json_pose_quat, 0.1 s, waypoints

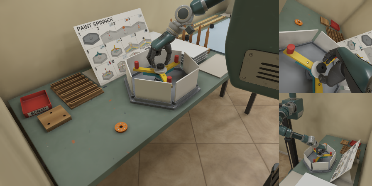R 445 -304 106, 0 1 -100, 67 75 0, 41, tips 15 19 124, 24 75 125, 6 75 125, -10 41 66, -22 39 59. Base. Camera 58 377 529, 48 -64 -60, -82 -57 -5
{"arm": {"position": [0.445, -0.304, 0.106], "rotation": [0.002, -0.357, -0.934, -0.003], "gripper": 0.041, "thumb": [0.015, 0.019, 0.124], "index": [0.024, 0.075, 0.125], "middle": [0.006, 0.075, 0.125], "ring": [-0.010, 0.041, 0.066], "little": [-0.022, 0.039, 0.059]}, "base": [0.000, 0.000, 0.000]}

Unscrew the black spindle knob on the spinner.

{"arm": {"position": [0.445, -0.303, 0.106], "rotation": [0.003, -0.460, -0.888, -0.003], "gripper": 0.042, "middle": [0.006, 0.076, 0.125], "little": [-0.021, 0.039, 0.058]}, "base": [0.001, 0.000, 0.000]}
